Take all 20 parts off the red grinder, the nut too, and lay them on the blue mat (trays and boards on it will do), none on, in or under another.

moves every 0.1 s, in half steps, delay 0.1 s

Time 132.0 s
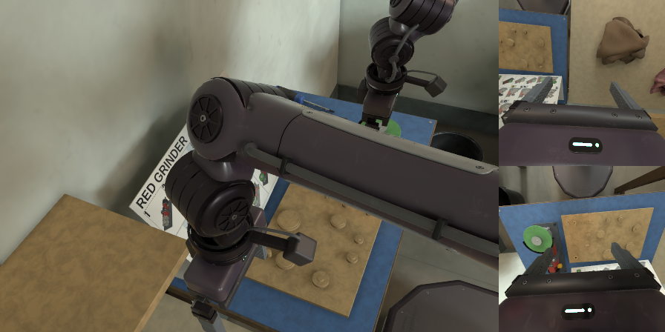C549 R546667405500600500457500410110e594546438 L481637310500600500457500410110e545557272

hold
hold
hold
hold
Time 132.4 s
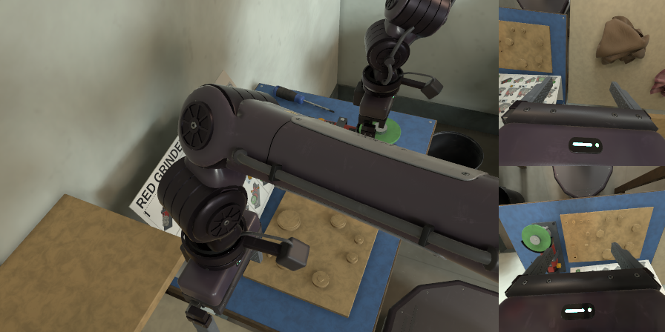C549 R545667404500600500457500409110e593546437 L480638310500600500457500410110e545557272

hold
R502494500 L502494500
R502480500e496484499 L502480500e495482505
R502464501e496466499 L502464501e495464505
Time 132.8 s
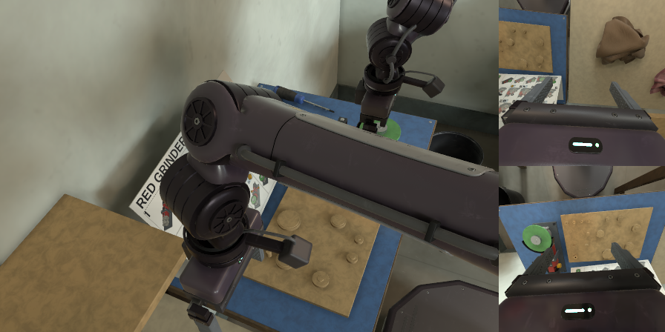C549 R545665404500600500457500410110e594544438 L480636310500600500457500410110e546555272

R504458501e493460498 L504458501e495458505
R504466501e493468498 L506464500e495464503
R502480501e493482498 L504478501e495478503
hold
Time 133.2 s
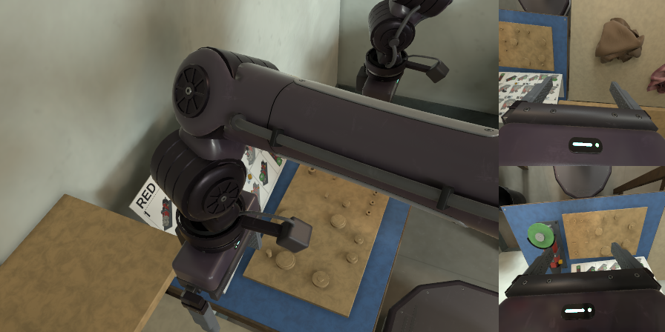C549 R545658404500600500457500410110e593537437 L481629310500600500457500410110e545548272

hold
hold
R504498501
hold
